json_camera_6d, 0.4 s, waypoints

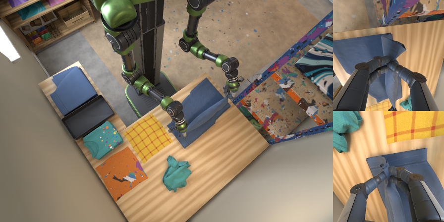R 96 140 1328, 6 45 89, -52 -75 41, 2, tips 0 -11 146, 12 7 146, -12 7 147. L 407 -107 1329, 6 45 89, 42 80 -43, 0, tips 0 8 144, 12 -4 146, -12 -4 145. Base. Camera 1399, 7 -30 -95
{"right": {"position": [0.096, 0.140, 1.328], "rotation": [-0.855, 0.485, -0.187, -0.516, -0.753, 0.408], "gripper": 0.002, "thumb": [0.000, -0.011, 0.146], "index": [0.012, 0.007, 0.146], "middle": [-0.012, 0.007, 0.147]}, "left": {"position": [0.407, -0.107, 1.329], "rotation": [0.904, -0.403, 0.144, 0.424, 0.799, -0.426], "gripper": 0.000, "thumb": [0.000, 0.008, 0.144], "index": [0.012, -0.004, 0.146], "middle": [-0.012, -0.004, 0.145]}, "base": [0.000, 0.000, 0.000]}

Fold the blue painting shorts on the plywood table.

{"right": {"position": [0.093, 0.136, 1.327], "rotation": [-0.855, 0.484, -0.186, -0.516, -0.751, 0.412], "gripper": 0.000, "thumb": [0.000, 0.016, 0.130], "index": [0.012, -0.013, 0.136], "middle": [-0.012, -0.014, 0.136]}, "left": {"position": [0.405, -0.111, 1.328], "rotation": [0.904, -0.403, 0.143, 0.424, 0.798, -0.429], "gripper": 0.000, "thumb": [0.000, -0.015, 0.130], "index": [0.012, 0.014, 0.136], "middle": [-0.012, 0.013, 0.136]}, "base": [-0.001, 0.000, 0.000]}
